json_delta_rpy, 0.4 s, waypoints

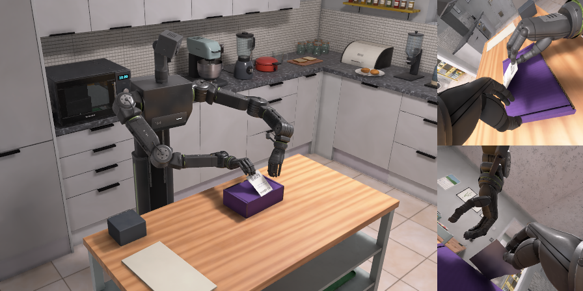R 585 190 147, 88 14 -46, 45 7 89, 0, tips 12 35 103, 17 45 104, 3 43 105, -10 41 101, -23 41 92. L 603 294 135, -7 12 -99, -50 86 14, 30, tips 12 -18 105, 18 -61 106, 4 -61 106, -11 -61 102, -23 -63 92. Base. Camera 1979 -893 1107, -76 49 -42, 54 84 1

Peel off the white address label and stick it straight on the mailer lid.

{"right": {"position": {"x": -25.6, "y": -2.8, "z": -38.5}, "rotation": {"roll": 0.8, "pitch": -3.1, "yaw": -0.1}, "thumb": {"thumb_x": -1.0, "thumb_y": 8.0, "thumb_z": -3.0}, "index": {"index_x": 0.0, "index_y": -7.9, "index_z": -3.0}, "middle": {"middle_x": 0.3, "middle_y": -3.2, "middle_z": -1.8}, "little": {"little_x": -0.1, "little_y": -0.1, "little_z": 0.0}}, "left": {"position": {"x": 0.0, "y": 0.3, "z": -0.2}, "thumb": {"thumb_x": 0.1, "thumb_y": 0.3, "thumb_z": 0.0}, "index": {"index_x": 0.0, "index_y": 0.6, "index_z": 0.2}, "ring": {"ring_x": 0.0, "ring_y": -0.3, "ring_z": 0.0}, "little": {"little_x": 0.1, "little_y": 0.1, "little_z": 0.0}}, "base": {"forward": 0.3, "left": 0.4, "turn_left": 0.0}}
